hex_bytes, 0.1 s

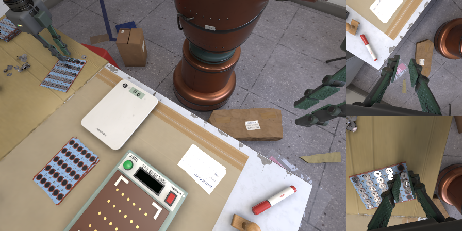R -443 469 486, 0 100 0, 28 0 96, 22. L 252 281 137, -4 100 3, 21 -2 98, 26. Camera 1247, -2 91 42, 100 2 0

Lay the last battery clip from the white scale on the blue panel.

7FE80576F800800800D76800800800800800800CF1
